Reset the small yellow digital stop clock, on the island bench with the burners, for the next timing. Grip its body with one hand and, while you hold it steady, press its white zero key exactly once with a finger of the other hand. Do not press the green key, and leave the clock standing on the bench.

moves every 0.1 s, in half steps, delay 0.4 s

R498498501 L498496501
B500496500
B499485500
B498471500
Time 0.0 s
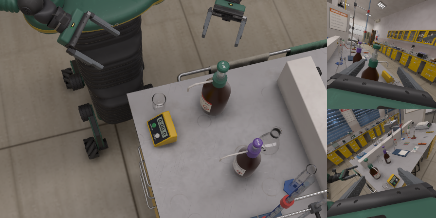C566 R463823442581552473461514409110e334799484 L556868480470507405405499530110e558787550

B498458500
L477490497 B498448499
B497442499
B497441500
R498496504 B497444500
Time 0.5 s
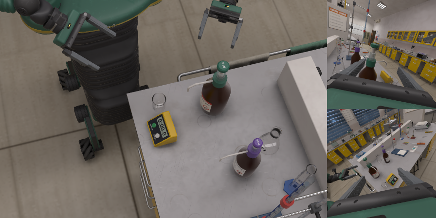C566 R458824441580553473461513409110e328799482 L550868478470506405405498530110e552786548

B497450499
B498460499
B499472500
B499486500
hold
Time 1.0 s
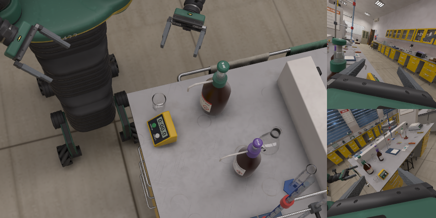C566 R420823429581551473461514409110e293799472 L513867467470507405405499530110e517787538

hold
hold
hold
hold
R492500498500500500460 L489496497 B500500500
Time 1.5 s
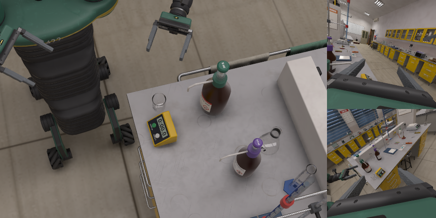C566 R414823428581552473461514409110e286797470 L507867465470507405405499530110e510787536

R511512496500496500460 L492504491506496499500
R534528492498494501460 L496512481513494499500
R556546486497490499460 L497522471519490501500
R568560481496488500460 L495530464523488500500
R571564479496488500460 L490532459527486498500
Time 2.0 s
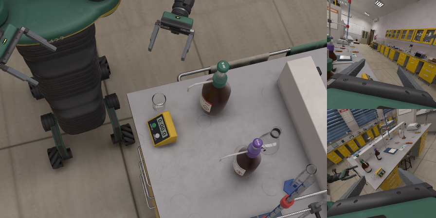C566 R416825428581552473461513409095e287798468 L507868465471508405404499529110e510786535

R571564479496488500460 L490532462527486498500
R571564482497488502463 L489532465527486498500
R570564480497488502500e597466444 L490532467528486500500
R570564480496486500500e581512428 L492532466528486500500
R568564481496486500500e563556417 L492534466527486498500
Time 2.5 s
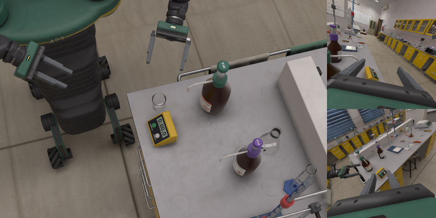C566 R434840422583552481471511405023e303788454 L506876455481528406402494518110e506780528

R567566480496488500500e561572421 L490536467527486498500
R566568478496488500500e568566433 L488536468527486498500
R568570481497488502500 L490536471527486498500
R569570483497488502500 L491536473527486498500
R567570484496488500500 L493538476528486500500
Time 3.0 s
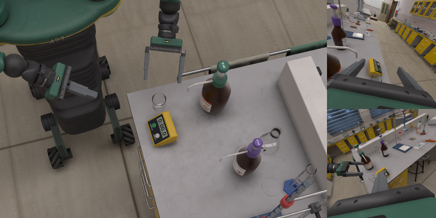C566 R454859417585552490484507402000e324793435 L504886445493551414400492503110e500775518

R566570482496488500500 L493540476528486500500
R563572482497488502500 L494542478527486498500
R563572482494488501500 L495542480527486498500
R562574483494488501500 L495544484527486498500
R556578486497488502500 L495546487525486499500
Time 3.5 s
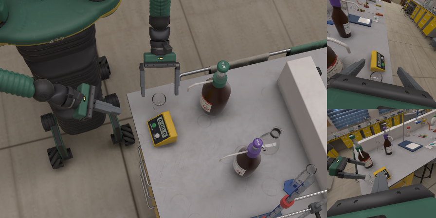C566 R472878412585553499496505400000e348801425 L502898438503571429401493489110e493774505

R547574489497488502500 L495542491522488499500e460518435
R535566493496490500500 L497534495521490500500e456516440
R521550497497494499500 L497524499518492499500e465514456
R511536498498496501500 L498516501512494497500e477510469
R503518501 L498508504e487508482
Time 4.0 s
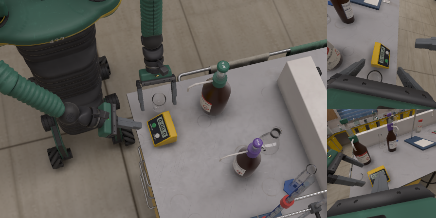C566 R488899408584554508508501400000e376810426 L502911433510585448403497476110e485777489

L499500503
hold
hold
hold
hold
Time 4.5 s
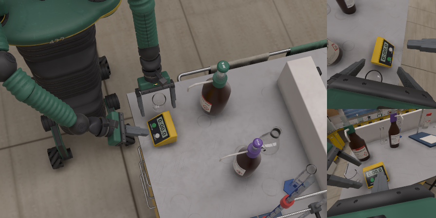C566 R492908407583555510512500401000e382818426 L502915433513589457404500471110e480779482

R497494502 L497496502
R495492503 L497494502
hold
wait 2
R501504502 L500528484
R506512503 L502556467e494558441
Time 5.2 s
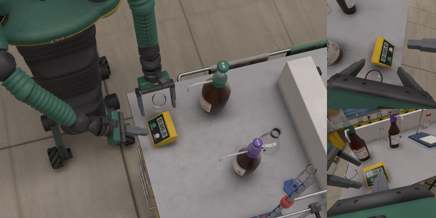C566 R491907408583555510512500401000e382817426 L502915433513589456404500472110e480779482

R512520505 L504562463e483564436
R515526505 L503552468500498500500e481556447
R513524506 L500536479e483542463
R511520507 L498518489499500498475e487526478
R508512507 L498504497e494512490
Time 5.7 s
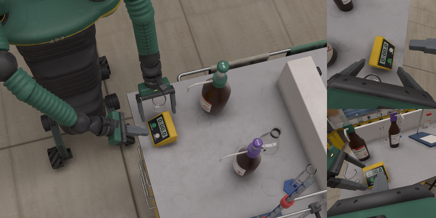C566 R493910408583555510512500401000e383820426 L502924428513589457404500472110e479788473

R505508504 Le498504497
L498496501
hold
hold
R507512505
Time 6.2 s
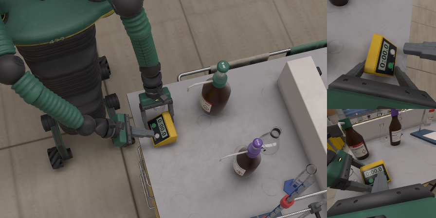C566 R497916409583555510512500401000e387826427 L503930424513589457404500471090e476794468

R517526509
R519530510 L498496501500500500500
R515522505
R510516506
R507512505
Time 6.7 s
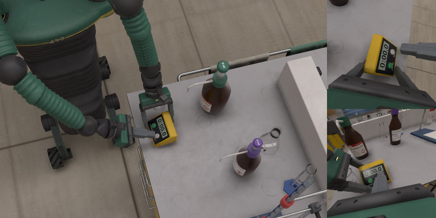C566 R499919410583555510512500401000e389829428 L503930424513589457404500471090e476794468

R505506504
hold
hold
R491492501
R479476496
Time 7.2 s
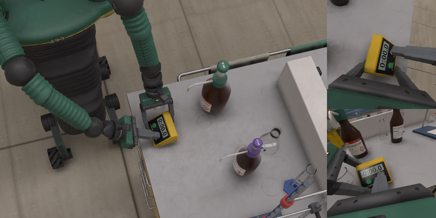C566 R502923410583555510512500401000e392834430 L503930424514589457405500470090e477794468

R468456493
R460442491499500498540 L497496502500500500520
R457442490500500500540
R460446491500500500540
R468454493500500500540 L496488509
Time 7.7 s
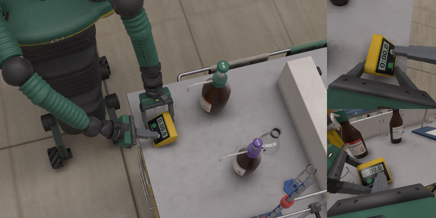C566 R499919409583555510512500401000e389829428 L503930424513589456404500471090e477794468

R475464496500500500540 L494476517
R480472498502498499540 L488454535
R485476497502498499540 L483434551
R488484500500500500533 L481424559
R489488502 L480426558
